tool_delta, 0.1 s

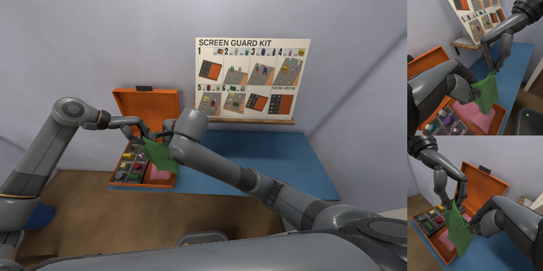R -142 414 316, -34 94 -7, -31 -4 95, 0, tips 16 37 125, 24 51 125, 6 50 125, -13 47 121. L -231 418 323, 34 91 -24, -61 1 -80, 0, tips 17 -38 123, 24 -55 125, 6 -54 124, -13 -49 121. Base. Head -5 50. Camera 718, 0 77 64, 100 0 0

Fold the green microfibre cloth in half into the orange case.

R520496507500501499500t501513496i499493497m500497498r500500500 L491520494500498500500t501494498i500506498m500501499r500500500 B500500500 E501500
